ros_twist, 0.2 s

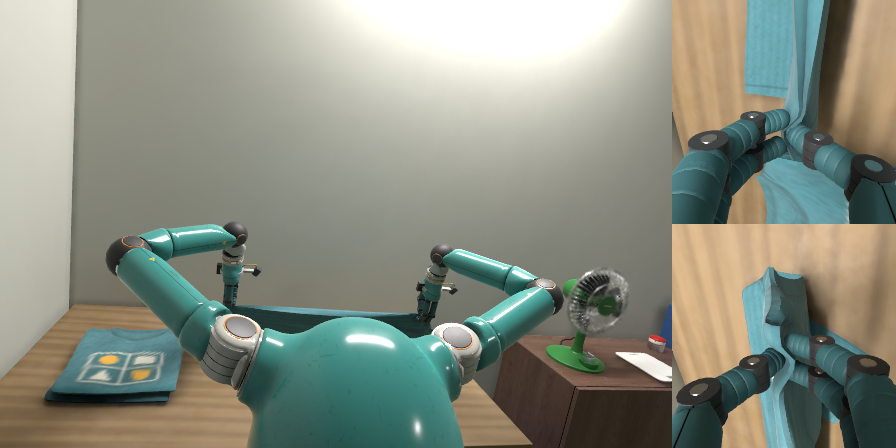R 526 -363 165, 30 -2 -96, -95 5 -30, 0, tips 0 -8 145, 12 8 146, -12 7 146. L 562 245 164, 28 -2 -96, -96 6 -28, 0, tips 0 11 145, 12 -4 147, -12 -4 146. Base. Camera -681 251 669, 96 -23 -18, -21 -97 14

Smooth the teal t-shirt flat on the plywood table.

right_twist: {linear: {x: -0.071, y: 0.001, z: -0.076}, angular: {x: -0.02, y: -0.01, z: 0.00}}
right_gripper: {position: 0.000}
right_thumb: {thumb_x: 0.000, thumb_y: 0.000, thumb_z: 0.000}
right_index: {index_x: 0.000, index_y: 0.000, index_z: 0.000}
right_middle: {middle_x: 0.000, middle_y: 0.000, middle_z: 0.000}
left_twist: {linear: {x: -0.071, y: 0.004, z: -0.071}, angular: {x: 0.00, y: -0.04, z: 0.00}}
left_gripper: {position: 0.000}
left_thumb: {thumb_x: 0.000, thumb_y: 0.000, thumb_z: 0.000}
left_index: {index_x: 0.000, index_y: 0.000, index_z: 0.000}
left_middle: {middle_x: 0.000, middle_y: 0.000, middle_z: 0.000}
cmd_vel: {linear: {x: 0.000, y: 0.000}, angular: {z: 0.00}}
